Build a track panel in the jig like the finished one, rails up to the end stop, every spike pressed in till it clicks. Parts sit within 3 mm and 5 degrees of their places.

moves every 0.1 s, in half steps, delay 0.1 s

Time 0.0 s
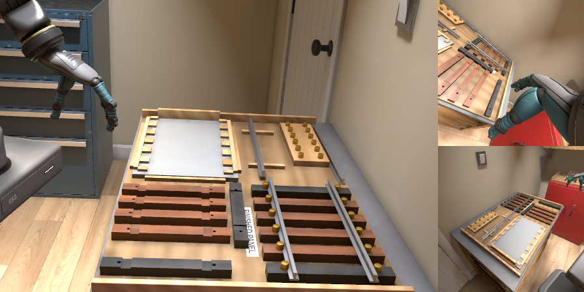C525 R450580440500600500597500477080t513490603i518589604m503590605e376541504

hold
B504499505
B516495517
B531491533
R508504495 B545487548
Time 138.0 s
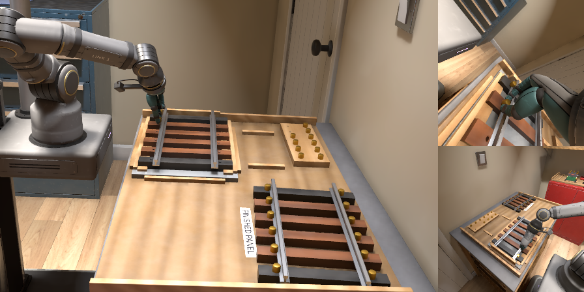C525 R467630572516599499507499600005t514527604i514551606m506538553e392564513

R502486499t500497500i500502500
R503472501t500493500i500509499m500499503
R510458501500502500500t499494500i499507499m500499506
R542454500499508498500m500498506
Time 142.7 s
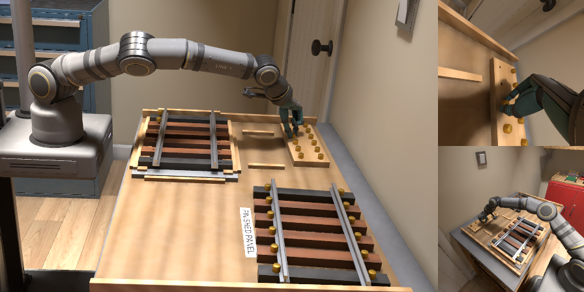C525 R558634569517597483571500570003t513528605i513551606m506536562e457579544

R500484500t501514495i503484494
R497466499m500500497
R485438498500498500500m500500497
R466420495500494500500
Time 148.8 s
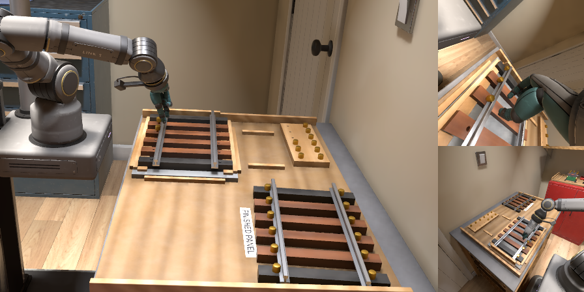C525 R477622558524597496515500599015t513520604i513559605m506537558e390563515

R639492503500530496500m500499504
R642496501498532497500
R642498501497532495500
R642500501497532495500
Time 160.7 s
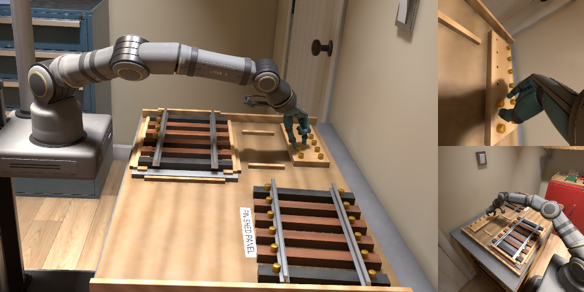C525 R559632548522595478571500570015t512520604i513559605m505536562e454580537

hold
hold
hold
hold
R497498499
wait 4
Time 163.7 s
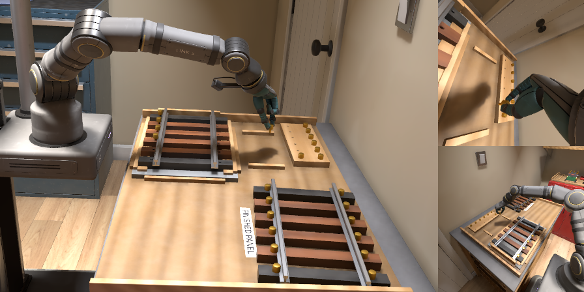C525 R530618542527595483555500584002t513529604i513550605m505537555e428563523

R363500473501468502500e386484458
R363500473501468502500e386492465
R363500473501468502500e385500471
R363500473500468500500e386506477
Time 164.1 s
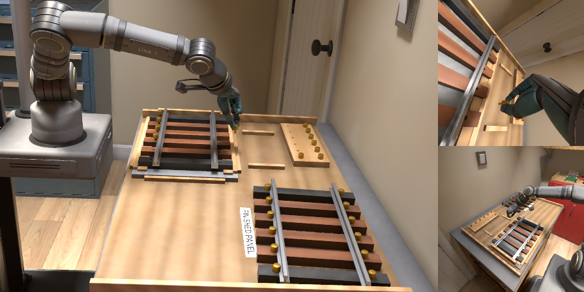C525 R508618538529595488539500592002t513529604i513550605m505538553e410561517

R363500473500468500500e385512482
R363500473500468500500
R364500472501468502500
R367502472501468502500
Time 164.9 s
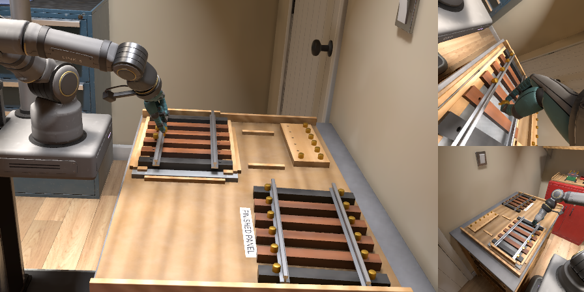C525 R469621530532595497509500600002t513529604i513550605m505538553e378567515

R485538498
R494524499498498501500
hold
hold
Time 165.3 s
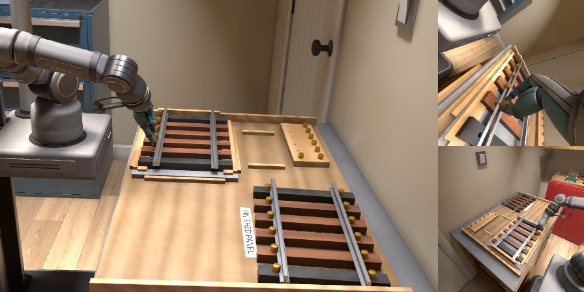C525 R467626530532595498507500600002t513529604i513550605m505538553e377569514

R503502501
hold
hold
hold
hold
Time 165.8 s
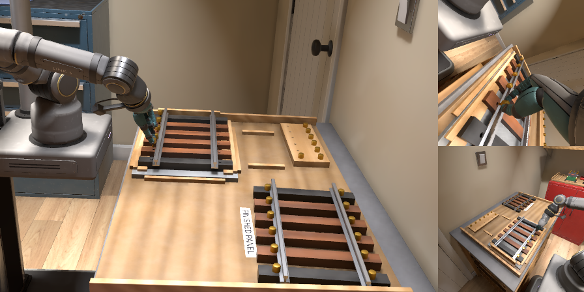C525 R467626530531595497507500600002t513529604i513550605m505538553e377569514

hold
hold
R503500501
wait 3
R503504501t502514495
R503508501
R504512502
R504512502t502515495i503485495
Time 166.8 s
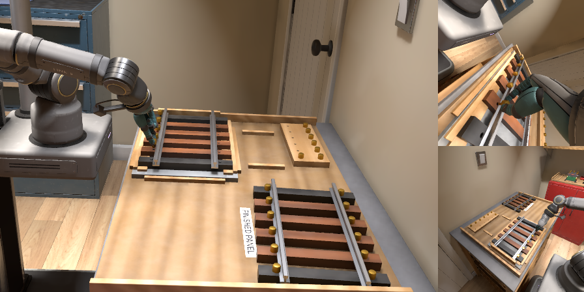C525 R467627530531595497507500600002t513529604i513550605m505538553e377569514

R504510502
R503510501
R502510499
R501512497
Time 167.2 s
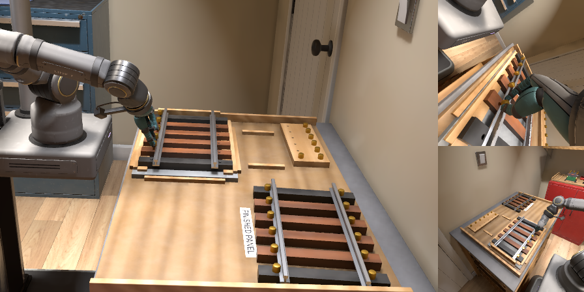C525 R468629530531595497507500600001t512530604i515550606m505538553e378569514

R501512497
R501514497
hold
hold
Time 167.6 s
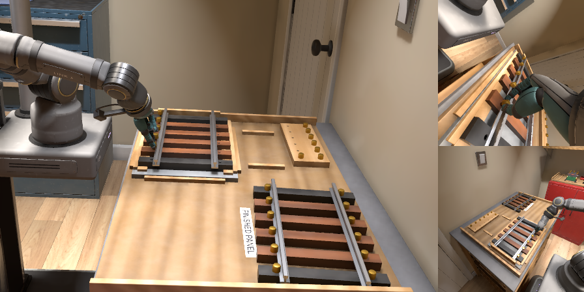C525 R467630530532595497507500600001t511530604i515550606m505538553e378570513

Rt505513495i501484493
hold
hold
Rt503507498i501492498
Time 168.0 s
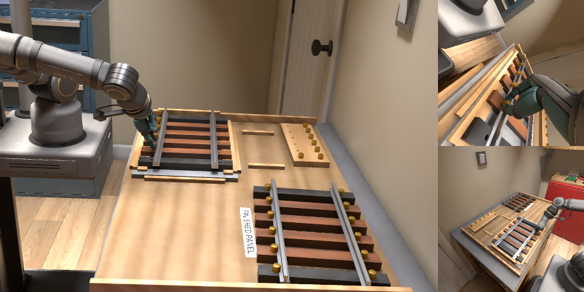C525 R467630530532595497507500600002t512529604i513549605m505538553e378570513

R503504498t500501500i501501501
Rt499500500i501502501
R504500500t500499500i501502500
R503494501t499498500
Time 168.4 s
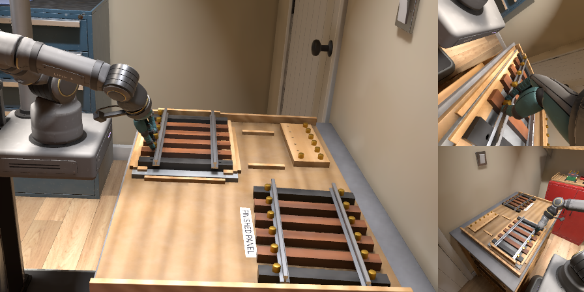C525 R467630530531595497507500600004t511528604i514552606m505538553e378570513

R503486501t500497500i500502500
R507472500500502500500t500491500i499508499m500499503
R518458503500504500500t501493500i499507499m500500505
R555460506500514500500i499505499m500500505
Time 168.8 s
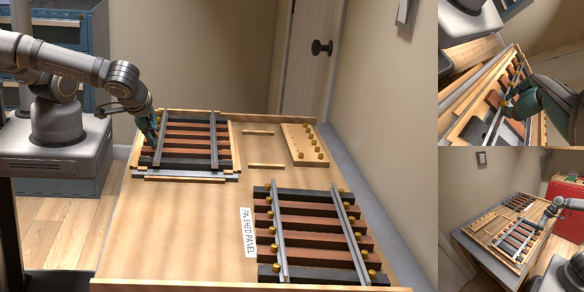C525 R468627530531595497508500600013t511522604i514558605m505537556e378569514

R596468511500526500500m500500505
R631482513500536500500i499500500m500500504
R645490513500540500500m500499504
R652496513502542499500m500500502
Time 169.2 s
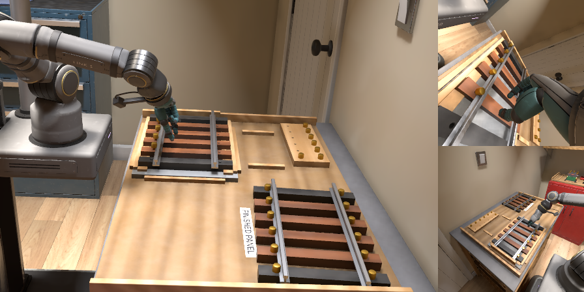C525 R485623531530595492524500597015t512520604i513559605m505537561e391565513

R655498514501542497500
R656498516499542498500
R656498516499542498500
R653498515499542498500
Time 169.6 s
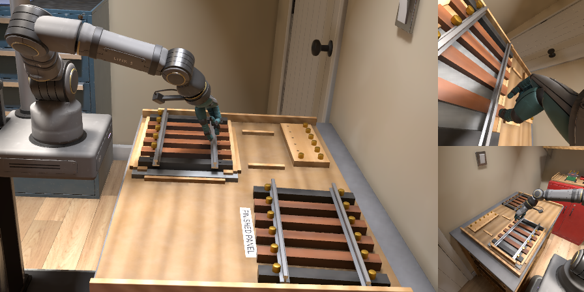C525 R513622533526595485548500588015t512520604i513559605m505537562e411562515

R655500514499542498500m500500501
R655500514499542498500
R655502514499542498500
R653506515498542497500
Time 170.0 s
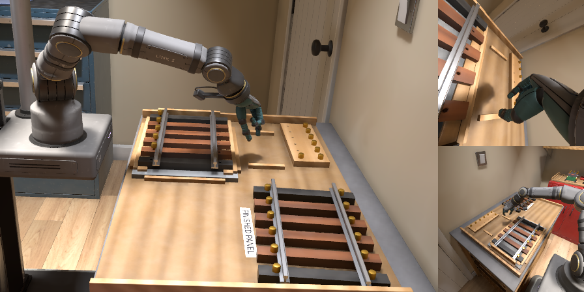C525 R537623535522595480567500575015t512520604i513559605m505536563e432565523

R648514514498540497500
R626530513498536497500
R601544510499528498500
R564548507497518499500
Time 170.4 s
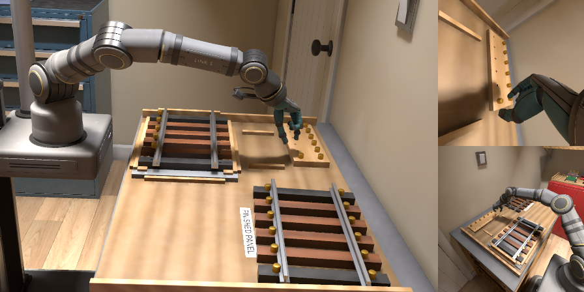C525 R557627537519595476579500561015t512520604i513559605m505536563e450575534

R534544502497510499500
R513530499
R503516498
hold
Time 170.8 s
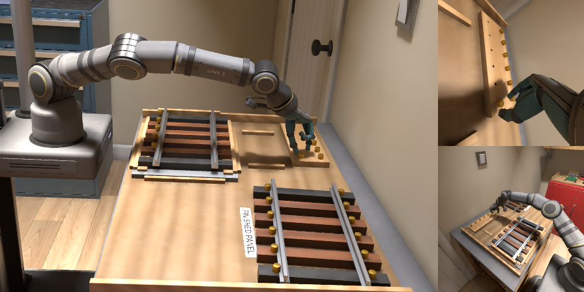C525 R560632537518595474581500559015t512520604i513559605m505536563e454579537

hold
hold
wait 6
R499510498t501504500i500496500
R500518500
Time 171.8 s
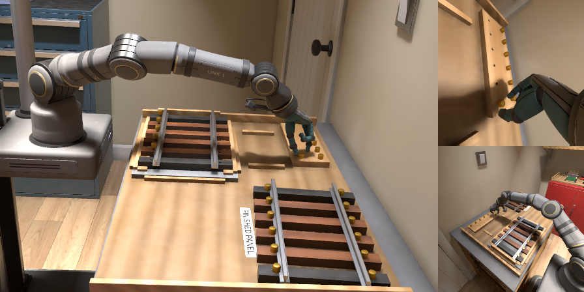C525 R559633537518595474581500559013t512521604i513558605m505536563e454579536

R500520500t501504500i500495500
R500512500t500504500i500495500
Ri500495500
Rt500503500i500495500
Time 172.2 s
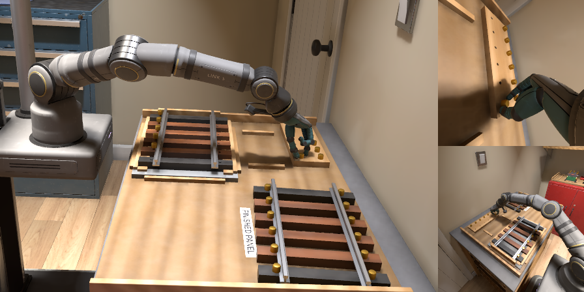C525 R560635537518595474581500559006t513526604i513553605m505537563e454580536

Rt500503500i501495500
Rt500503500i501494500
Rt500502500i501494500
R499498498t500503499i501494498m500500499
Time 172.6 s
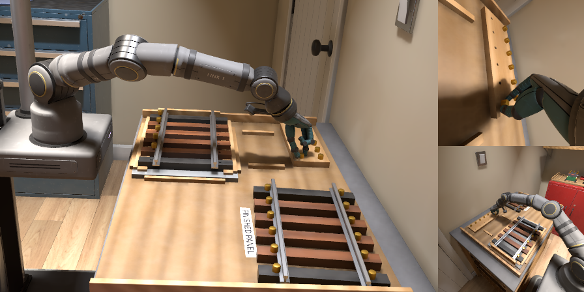C525 R560634537519595474581500559004t513527605i513551606m505537563e454580536

R499486498t501509497i502490496m500500497
R497468499t501514495i502487494
R489442497500496500500t501509497i501491496m500500497
R474424493500492500500t500505499i500495498m500500497
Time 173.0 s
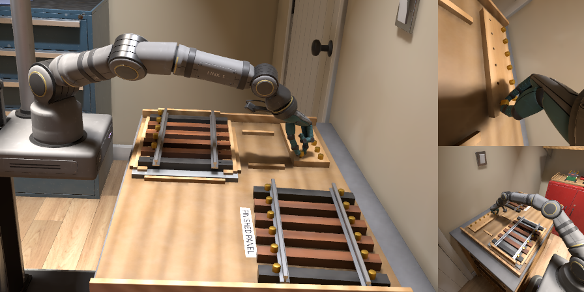C525 R559631537518595474581500559002t513528604i513549605m505537560e453579536

R441424485500484500500
R409436479502476499500m500500497
R383456472500470500500t501506498i501494498e395436431
R370474470500464500500t501508498i501493498m500500497e387448429
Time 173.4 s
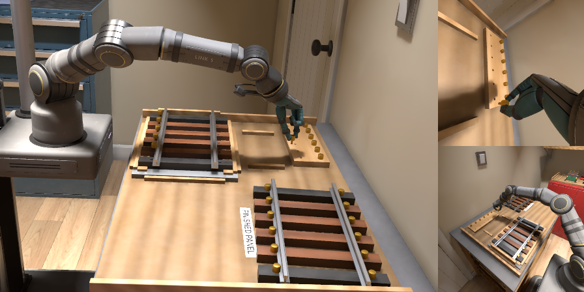C525 R547620534522595477574500567003t513527604i513549605m505537557e442568530

R365488469501462502500t501509497i501492497
R362494468501462502500t501510497i502490497m500500498
R362498468501462502500t501511496i502489496m500501498
R362500468501462502500t501512496i502487496
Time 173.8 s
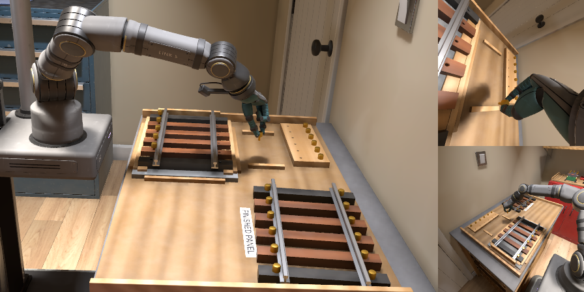C525 R523618529526595482557500582003t513528604i514549605m505537554e423563520

R364500467501462502500
R364500467501462502500m500500499
R364500467501462502500
R364500467501462502500
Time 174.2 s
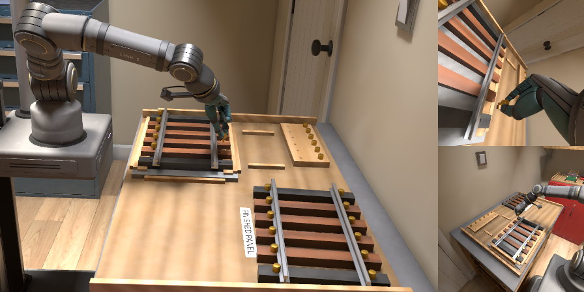C525 R504618524529595487541500591003t513528604i513549606m505538553e406562515

R364500467501462502500
R366500466501462502500
R367504468500462500500e405526496
R374510468500464500500
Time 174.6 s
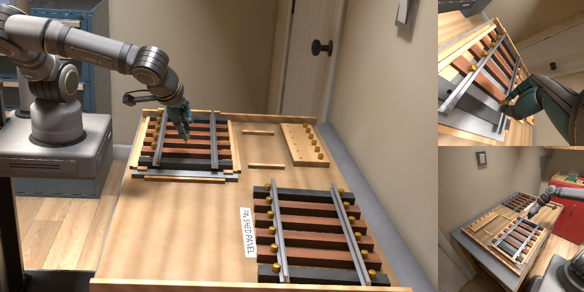C525 R482619519531595493521500598003t513528604i513549606m505538553e390564514

R399524474501472502500
R427536482501480502500
R459542490
R481536496t501510497i502489496
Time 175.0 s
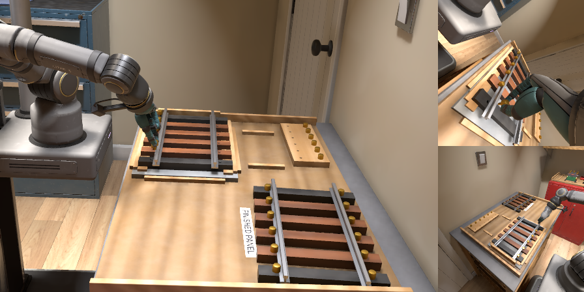C525 R469623516532595497508500600003t513528604i513549606m505538553e381568513

R494524499t501506499i501494498
R500512500500498500500t501504499i501495498m500500501
hold
hold
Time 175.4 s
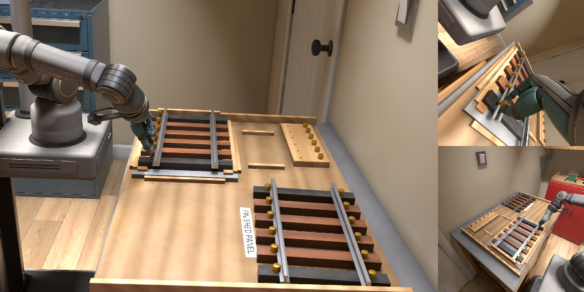C525 R468627516531595498507500600004t513527604i513549605m506538553e380569513

Rm500500501
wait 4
R503500501
hold
hold
hold
R503504501t501508498i501493498
R504506502i501492497m500500499
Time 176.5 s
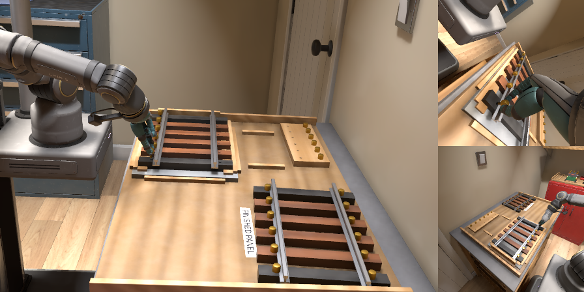C525 R468627516531595498507500600004t513527604i513549605m506538554e380569513

R504510502t501509497i501491497
R505510504
R504510502
R503508501
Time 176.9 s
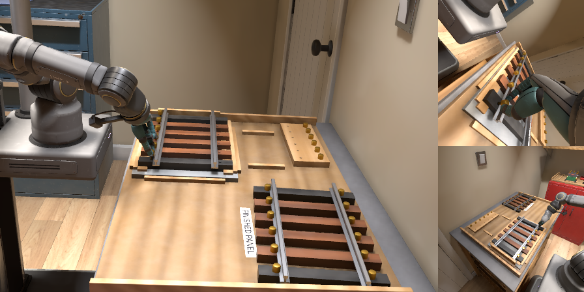C525 R468628516532595498507500600003t513528604i513549605m506538553e381570512

R502508499
R502510499t501510498i502490497m500500499
R502512499t501512497i502488496
R500514500t501514496i502486495
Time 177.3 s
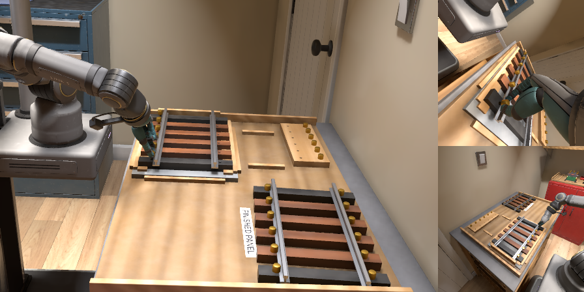C525 R468629516532595498507500600003t512528604i513549605m506538553e381570512

Rt503515495i503484494
Rt503517494i503482493
Rt504519493i504481492
hold
